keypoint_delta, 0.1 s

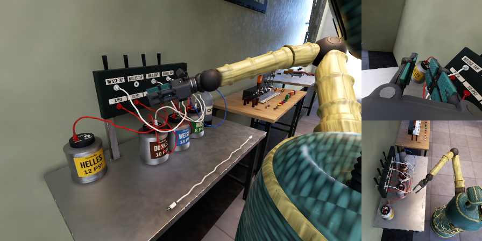R -109 183 668, -96 25 -9, -14 -19 97, 32. Base. Camera 638, 0 39 92, 100 0 0

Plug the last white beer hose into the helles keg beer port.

R519562517524493443500499437 B500500500
